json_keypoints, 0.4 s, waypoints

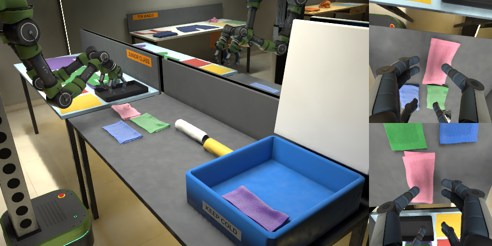R 567 -82 971, 3 0 -100, -100 3 -3, 44, tips 0 -31 145, 12 30 147, -12 30 147. L 573 52 971, 3 0 -100, 100 -2 3, 44, tips 0 31 145, 12 -30 147, -12 -30 146. Base. Camera -229 -1895 1644, 52 74 -42, 81 -59 -4
{"right": {"points": [563.8, -81.5, 1090.7, 598.9, -82.7, 971.6, 535.0, -81.0, 969.9], "thumb": [0.0, -31.2, 145.3], "index": [11.5, 30.0, 146.6], "middle": [-11.5, 29.7, 146.7]}, "left": {"points": [569.5, 51.7, 1091.2, 604.8, 50.9, 972.1, 541.0, 52.1, 970.3], "thumb": [0.0, 31.2, 145.3], "index": [11.5, -30.0, 146.6], "middle": [-11.5, -29.5, 146.3]}, "base": [0.0, 0.0, 0.000]}

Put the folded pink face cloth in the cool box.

{"right": {"points": [555.7, -98.1, 976.3, 602.0, -101.8, 861.1, 538.8, -94.5, 853.3], "thumb": [0.0, -31.1, 145.4], "index": [11.5, 29.8, 146.6], "middle": [-11.5, 30.4, 146.6]}, "left": {"points": [580.8, 34.0, 977.3, 626.7, 31.0, 862.0, 563.8, 36.1, 854.3], "thumb": [0.0, 31.1, 145.4], "index": [11.5, -30.6, 146.4], "middle": [-11.5, -29.4, 146.4]}, "base": [0.0, 0.1, 0.000]}
